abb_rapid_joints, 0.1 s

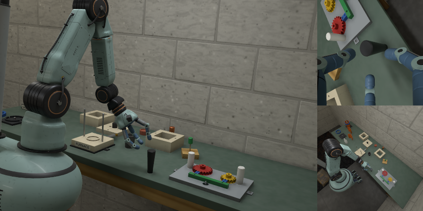R joints 5 18 145 -102 36 -16, 326 -177 134, 22 -61 -76, -27 72 -65, 54, tips 0 -35 147, 30 18 147, -30 17 147. Torso joints 289. Base. Camera -798 -892 606, 84 49 -23, 51 -86 7
MoveAbsJ [4.8,18.3,144.5,-102.5,36.4,-15.7], vmax, fine, tool0;
g_MoveTo 54.0;
Set_thumb [0.0,-35.1,146.9];
Set_index [30.5,17.5,146.8];
Set_middle [-30.2,17.1,146.9];
Set_torso [289.4];
Set_base [0.0,0.0,0.0];

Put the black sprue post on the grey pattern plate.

MoveAbsJ [5.6,19.4,144.0,-104.0,36.2,-14.8], vmax, fine, tool0;
g_MoveTo 54.1;
Set_thumb [0.0,-35.0,146.9];
Set_index [30.7,17.6,146.8];
Set_middle [-30.3,17.3,146.9];
